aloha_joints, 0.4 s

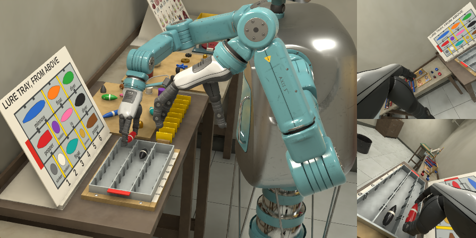R joints 73 34 -79 107 69 -54 -1, 461 -28 71, 0 2 -100, 33 94 2, 36, tips 16 10 125, 16 78 125, 6 44 64. L joints -6 78 77 118 95 -114 18, 309 475 389, 0 0 -100, -100 0 0, 96, tips 15 12 123, 21 -106 124, 4 -106 125. Torso joints 259. Base. Camera 352 1483 900, -2 -89 -45, -100 -1 5
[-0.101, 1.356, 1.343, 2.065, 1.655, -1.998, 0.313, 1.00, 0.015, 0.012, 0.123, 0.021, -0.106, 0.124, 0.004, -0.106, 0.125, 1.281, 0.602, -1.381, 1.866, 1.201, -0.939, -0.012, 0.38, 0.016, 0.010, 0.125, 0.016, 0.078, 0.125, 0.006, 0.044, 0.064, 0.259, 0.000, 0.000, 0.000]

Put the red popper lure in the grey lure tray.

[-0.103, 1.352, 1.340, 2.067, 1.653, -1.995, 0.311, 1.00, 0.015, 0.012, 0.123, 0.021, -0.106, 0.124, 0.004, -0.106, 0.125, 1.314, 0.298, -1.421, 1.660, 1.160, -0.953, 0.011, 0.22, 0.015, 0.018, 0.124, 0.016, 0.072, 0.124, 0.006, 0.044, 0.064, 0.261, 0.000, 0.000, 0.000]
